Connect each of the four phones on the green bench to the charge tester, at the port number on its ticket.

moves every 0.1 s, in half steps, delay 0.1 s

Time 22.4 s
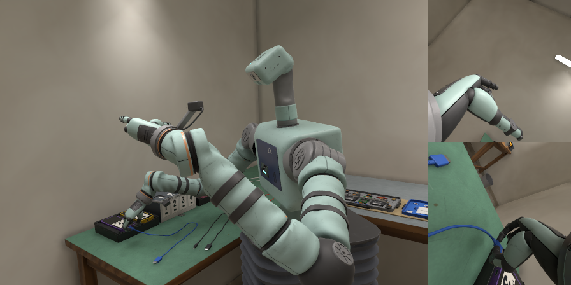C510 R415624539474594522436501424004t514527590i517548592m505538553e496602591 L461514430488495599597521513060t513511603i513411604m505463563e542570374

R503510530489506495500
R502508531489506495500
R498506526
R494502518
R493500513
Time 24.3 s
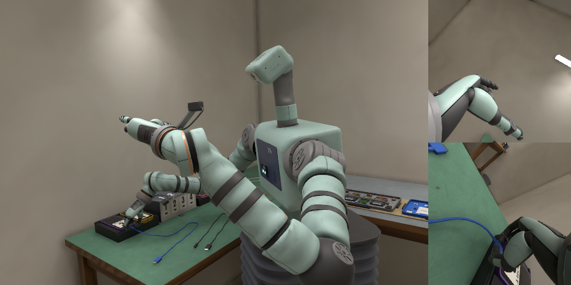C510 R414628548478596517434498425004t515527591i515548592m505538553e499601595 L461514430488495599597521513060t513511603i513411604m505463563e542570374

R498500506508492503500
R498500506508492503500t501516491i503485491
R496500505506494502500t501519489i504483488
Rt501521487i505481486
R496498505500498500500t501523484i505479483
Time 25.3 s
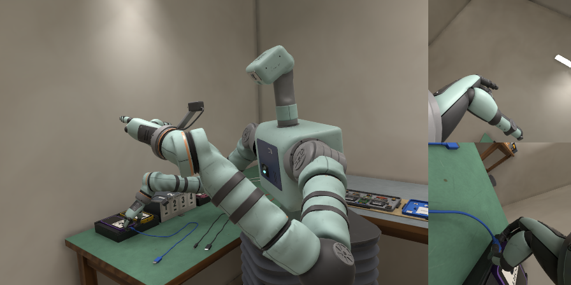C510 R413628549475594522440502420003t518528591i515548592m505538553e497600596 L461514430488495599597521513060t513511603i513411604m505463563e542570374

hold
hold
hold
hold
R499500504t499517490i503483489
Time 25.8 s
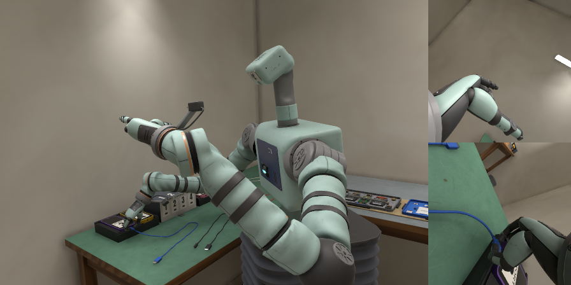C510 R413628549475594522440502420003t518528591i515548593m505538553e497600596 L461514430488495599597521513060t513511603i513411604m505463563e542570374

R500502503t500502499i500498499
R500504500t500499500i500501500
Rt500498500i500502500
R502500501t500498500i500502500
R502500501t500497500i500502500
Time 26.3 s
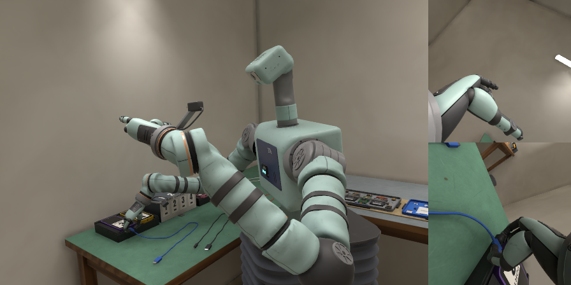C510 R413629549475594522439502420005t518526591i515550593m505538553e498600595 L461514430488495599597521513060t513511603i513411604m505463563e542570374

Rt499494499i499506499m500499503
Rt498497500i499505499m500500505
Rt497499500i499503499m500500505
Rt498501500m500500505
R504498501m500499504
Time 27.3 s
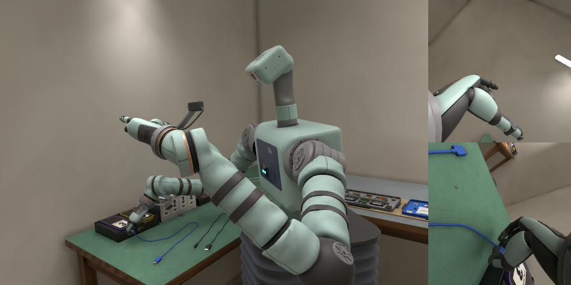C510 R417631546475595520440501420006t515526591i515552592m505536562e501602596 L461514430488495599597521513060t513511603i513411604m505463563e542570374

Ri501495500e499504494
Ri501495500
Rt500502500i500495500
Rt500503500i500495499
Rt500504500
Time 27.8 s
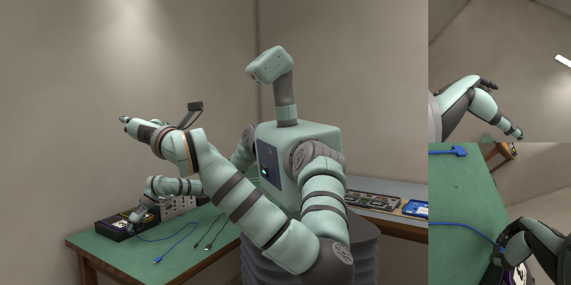C510 R416631546475595519441500419000t515529591i516545592m505536562e501603595 L461514430488495599597521513060t513511603i513411604m505463563e542570374

Rt500505500
R500496503498502499500t500505500
R499492502493504490500t500505500
R500488500485504479500t500501498i500498499
R500486500482504474500t500502498i500496498m500500498
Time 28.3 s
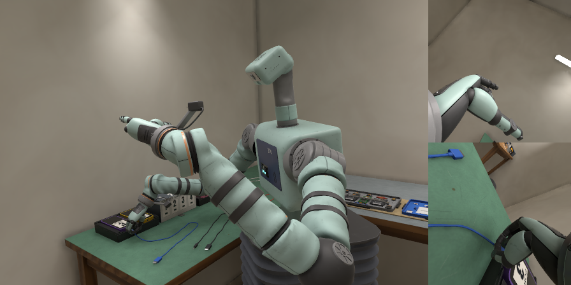C510 R416631546481597515439501420000t515534592i516543592m505536562e500602595 L461514430488495599597521513060t513511603i513411604m505463563e542570374

R499486502479506475500i501496498m500500497
R499486502479506475500
R499486502480506476500m500500497
R499488502488504486500
hold
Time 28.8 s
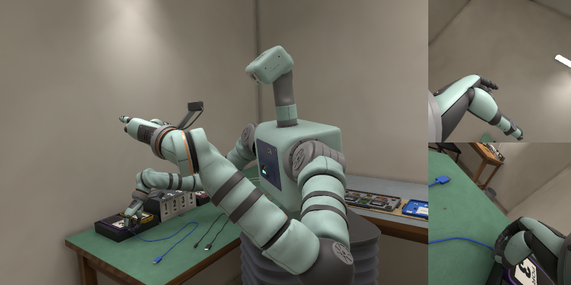C510 R416628546504600497435500424000t514533591i516542591m506537559e494598595 L461514430488495599597521513060t513511603i513411604m505463563e542570374

hold
Rt500502499i500498499
R502498501502500501500i500499499
R502498501509498511500t500498499i499502500m500500501
R504498501516496522500t500493500i499509501m500500502
R506498502520496524500t500490501i498513500m500499503
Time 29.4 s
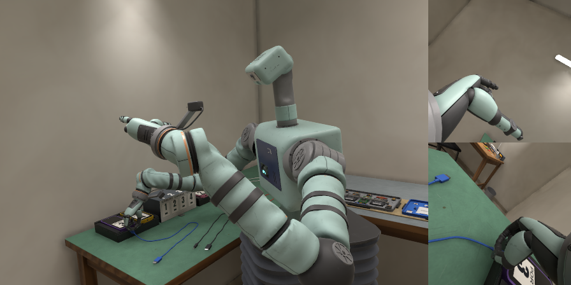C510 R416628546498600502436500423000t514532590i516544591m506537558e494598595 L461514430488495599597521513060t513511603i513411604m505463563e542570374

R506500502520496524500t500491501m500499503
R504506501520496527500t500495500m500500502
R503508500518496526500m500501502
R503510500512498514500
R503512500
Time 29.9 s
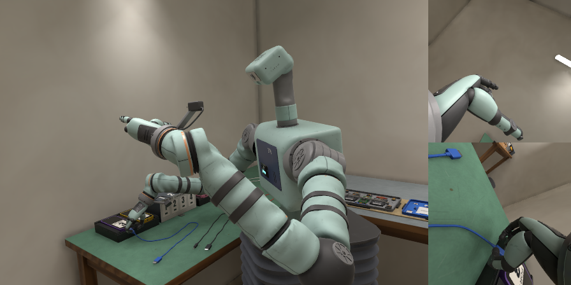C510 R416630547476595519439500421010t514523591i514556591m506536562e500601596 L461514430488495599597521513060t513511603i513411604m505463563e542570374

R502510501
R502506501
R502502501
hold
hold
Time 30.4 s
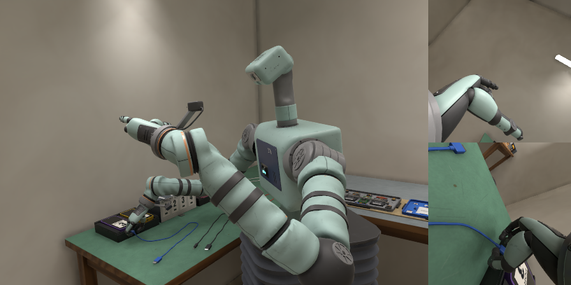C510 R416632547476595520439501421011t514523591i514556591m506537562e500602596 L461514430488495599597521513060t513511603i513411604m505463563e542570374

R502502501504500508500
R500506500509500514500t500503500i500497500
R500502500511502515500t500505500i500495500
R502498501511502513500
R502496501506500509500i500495500
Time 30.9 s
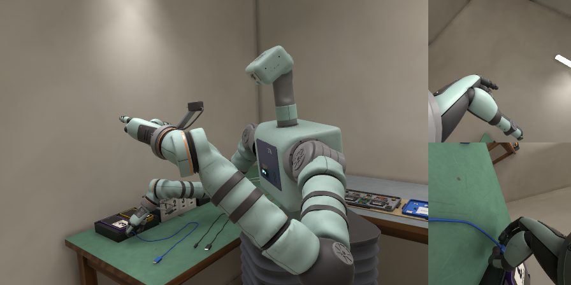C510 R416633547467591526438500421006t514526591i515553592m506537562e502604595 L461514430488495599597521513060t513511603i513411604m505463563e542570374

Ri500495500
R500498503500500500500t500501500i500495500
Rt500502500i500495500
Rt501503500i501495500
R502496501t500504500i500495500
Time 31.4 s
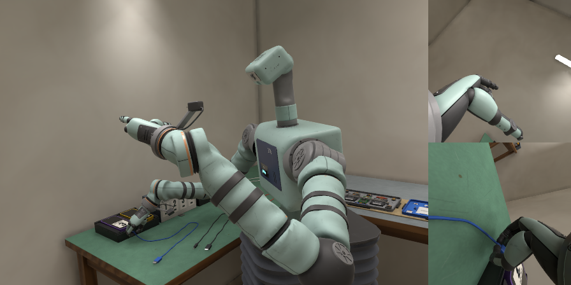C510 R415633547465589528438500421000t514529591i516546592m506537562e503604595 L461514430488495599597521513060t513511603i513411604m505463563e542570374

Rt500500499i500499499
R502496501498500499500t500503498i501496498m500500499
R502492501491502489500t501506497i502494496m500500497
R503488500484502478500t501508497i502493496
R501486498479502475500t501507497m500500497
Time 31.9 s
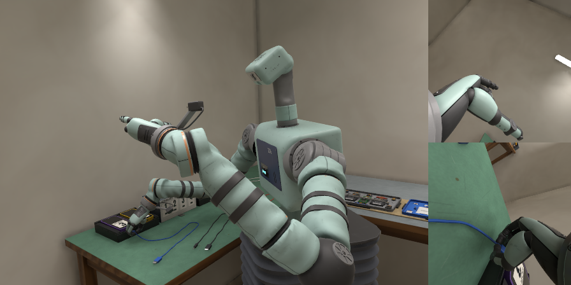C510 R416632547471593524438500422000t515530590i517544592m506537561e502604595 L461514430488495599597521513060t513511603i513411604m505463563e542570374

R500484500479502475500i499494496m500500497e476486495
R502484501480502473500
R502486501480502473500m500500497
R499484502479502475500
R499486502479502478500
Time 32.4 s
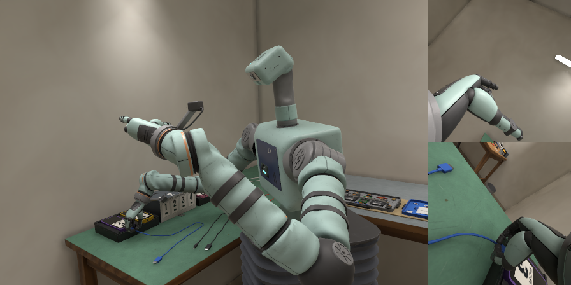C510 R416629546495600505436501423000t514531590i516543592m506537556e496599595 L461514430488495599597521513060t513511603i513411604m505463563e542570374

R500490503488502486500m500500498
hold
R502496501
R502496501500500500500m500501498
hold
R503498500t502508496i502492495
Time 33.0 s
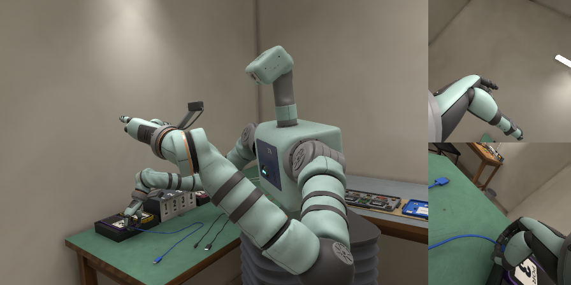C510 R416628546504600497435500424000t514531590i516543592m506537554e494597595 L461514430488495599597521513060t513511603i513411604m505463563e542570374

R511500491500500503500t503513493i503488492m500500501
R522500484502500504500t503516490i504485489m500500501
R527506480504500505500
R525510479505500506500t503516490m500500499
R524516480505500506500
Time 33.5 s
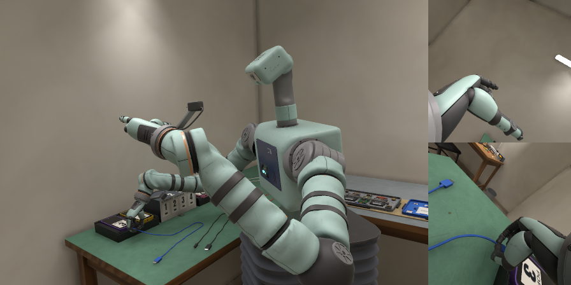C510 R420629543502600499435500424000t514531590i516543591m506538554e496599595 L461514430488495599597521513060t513511603i513411604m505463563e542570374

R521520481504500505500
R519522484504500505500
R518522486505500506500
R513520489
R509516494502500501500
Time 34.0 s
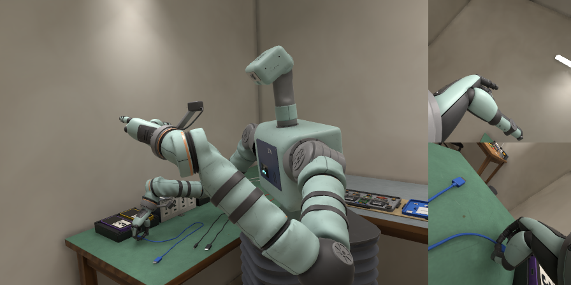C510 R425635538496600504435500424000t514531590i516543591m506538553e501604593 L461514430488495599597521513060t513511603i513411604m505463563e542570374

R505508496502500501500
R503500500
hold
hold
hold
Rt502510494i502492493m500500502
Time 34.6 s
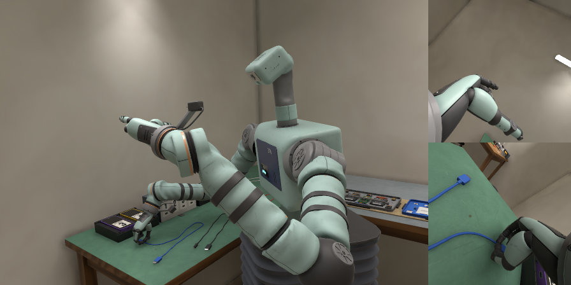C510 R426638537495600505435500424000t514531590i516543591m506538553e502605593 L461514430488495599597521513060t513511603i513411604m505463563e542570374

R502496501t501499499i500504499m500500505
R502492501t500491502i498514500m499499508
R502478501502498504500t500489501i498515500m499499507
R502464501506494509500t500490501e494496501
R500456503513488519500t500496500i499504500m500500502
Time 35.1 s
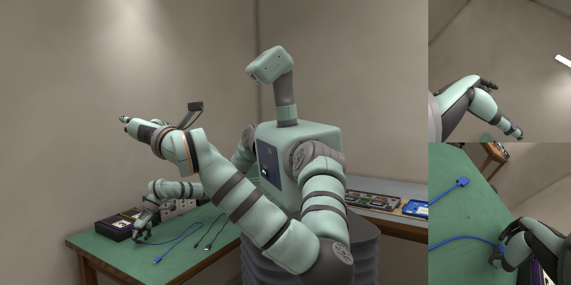C510 R426635537493600506436500423010t514523591i514556591m505536561e502604593 L461514430488495599597521513060t513511603i513411604m505463563e542570374

R499452504520482527500
R495460506518484526500m500500501
R493472507513490519500
R494488508507494510500
R495498506
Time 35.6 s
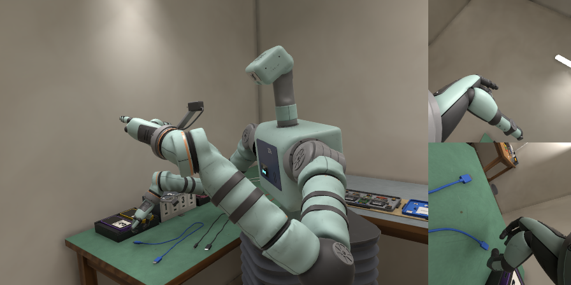C510 R424625539472594518446500416014t514521591i514558591m505536562e501602596 L461514430488495599597521513060t513511603i513411604m505463563e542570374

hold
hold
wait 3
R495516496500482500500
R491534491500464500500
R490542493500462500500
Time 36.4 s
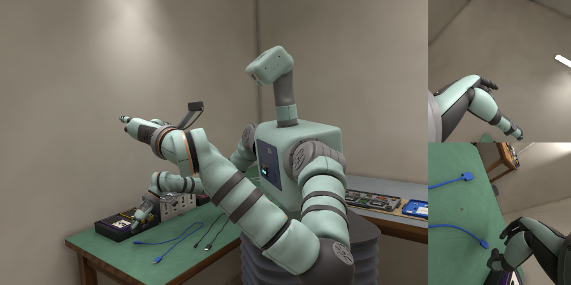C510 R422627539471594517451500413014t514521591i514558591m505536562e500602596 L461514430488495599597521513060t513511603i513411604m505463563e542570374

R492542497499470502500
R498534499499482502500
R503524500t500503500i500498501
R503510500t501505500i501495501
R502502501i501495500
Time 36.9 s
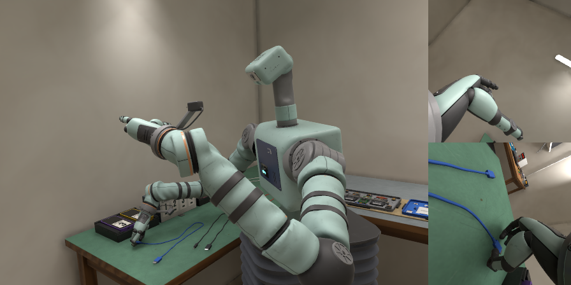C510 R421638537467594509473500404013t514522591i514558591m505536562e500602596 L461514430488495599597521513060t513511603i513411604m505463563e542570374

Ri501495500
Ri500495500
Rt500501500i500495500
Rt500502500i500496501
Rt500502500i500496501
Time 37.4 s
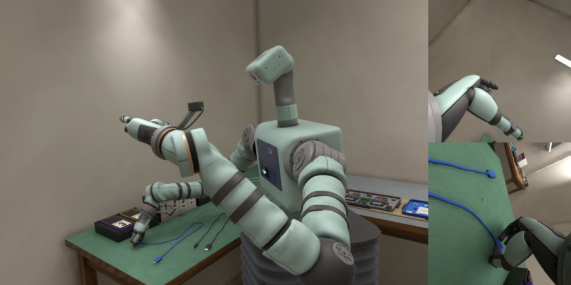C510 R421638537467594509473500404005t515526590i515552591m505536562e500602595 L461514430488495599597521513060t513511603i513411604m505463563e542570374

Rt500501500i500500501
Rt500501499i500497499m500500499
Rt501505497i501494497m500500498
R502500504500502500500t501509495i502490495m500500497
R503480502500510500500t502514493i503487492
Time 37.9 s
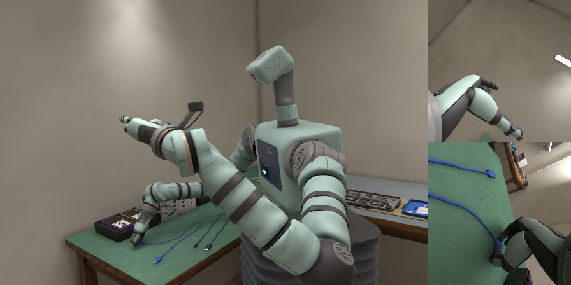C510 R420638537467594509473500404003t515527590i515550591m505536561e500602595 L461514430488495599597521513060t513511603i513411604m505463563e542570374

R500460503500520500500i503486492m500500497
R497450500500534500500t501512495i502488494e497504488
R494450501500546500500t500507497i501493497m500500497
R488458503502546501500i500492496
R483468507502536501500i498493496m500500497
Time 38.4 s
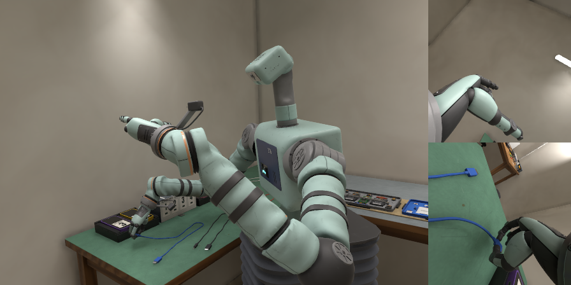C510 R420629537471594517450500414002t515528590i519549592m505536557e499602594 L461514431488495599597521513060t513511603i513411604m505463563e542570374

R485482507500520500500t501507497
R491492506m500500498
R496498505m500501498
hold
hold
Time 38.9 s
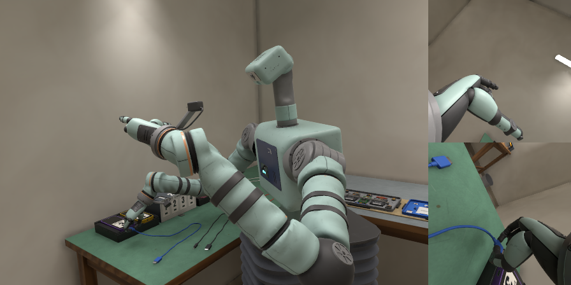C510 R416625539474594522436500424003t514527590i515549592m505537554e497602591 L461514430488495599597521513060t513511603i513411604m505463563e542570374

hold
hold
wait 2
R501502516494502495500
R499510529488502489500
R495512534487502488500
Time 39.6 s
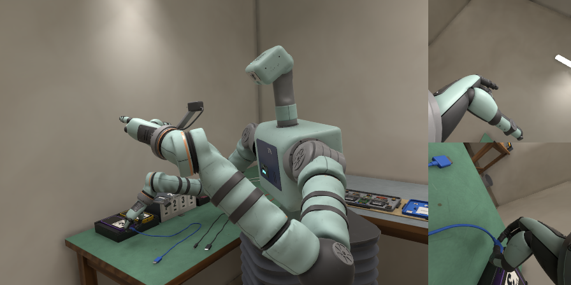C510 R416626541477595519435499424003t514527590i515549592m505537553e497602592 L461514430488495599597521513060t513511603i513411604m505463563e542570374

R494510533487502491500
R490506527492502494500
R490502520
R492498511
R495496506
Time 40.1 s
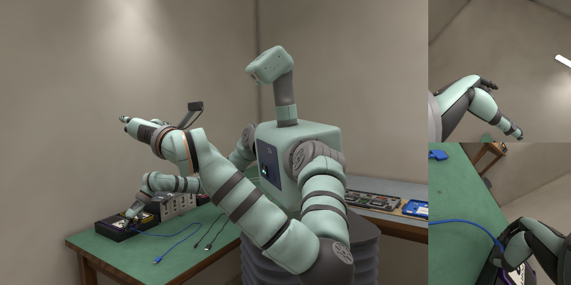C510 R414629548483598512434498425003t514527590i515549592m505537553e498600595 L461514430488495599597521513060t513511603i513411604m505463563e542570374

R496496505
hold
hold
R500498503
hold
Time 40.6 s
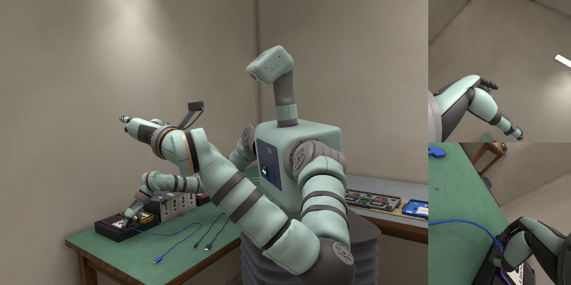C510 R413629548483598513434498425003t515527590i515549592m505537553e497600595 L461514430488495599597521513060t513511603i513411604m505463563e542570374

hold
R500498503500498500500t502510495i502490494
R500498503502496501500t502512494i503489493
R498498503504496501500t502514493i503487492
R496498505506494502500t502517491i504485490
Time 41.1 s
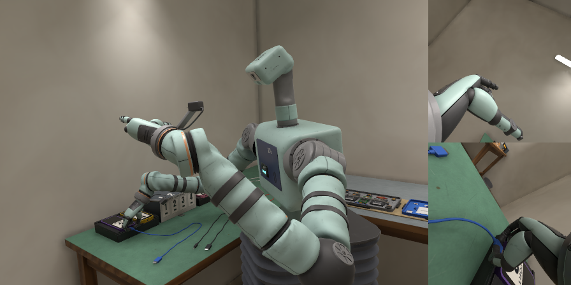C510 R413629548482597513436499424003t516527590i515549591m505537553e497600595 L461514430488495599597521513060t513511603i513411604m505463563e542570374

R495500506508492503500t501520488i504482487
R497502508508492503500t502522486i505480485
R496502509508494503500t501524483i505478482
R494500508506494502500t502526481i506477480
hold
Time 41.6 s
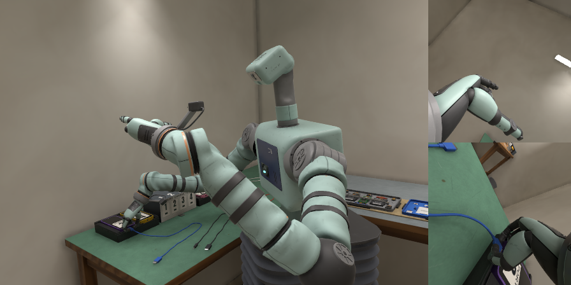C510 R412629549479596519441503420003t518528591i516549591m505537553e496599596 L461514430488495599597521513060t513511603i513411604m505463563e542570374

hold
hold
hold
hold
hold
R499502504t500521487i505481486
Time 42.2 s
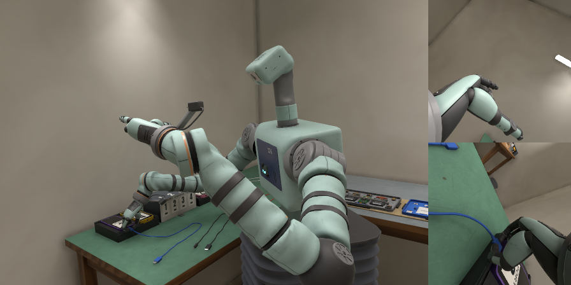C510 R411629549478596519442503419002t518528591i515549591m505537553e495598596 L461514430488495599597521513060t513511603i513411604m505463563e542570374

R500504503t499508496i501492496
R502506504t500499500i500501500
Rt500498500
R500504503t500497500i500502500
R502504501t500497500i500502500
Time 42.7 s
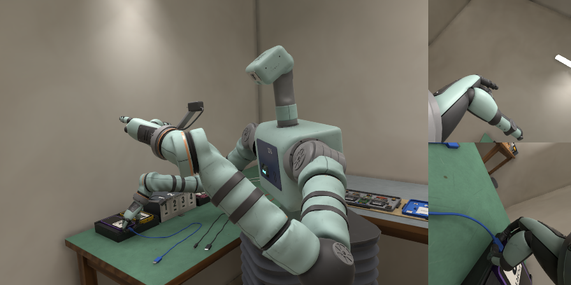C510 R411630550478596519442503419005t518527591i515550591m505537553e496598596 L461514430488495599597521513060t513511603i513411604m505463563e542570374

Rt499495500i499505500m500500501
Rt498497500m500499505
Rt498499500m500500505
R502496501t498501500i500501500m500500505
R503496500498500499500m500500505
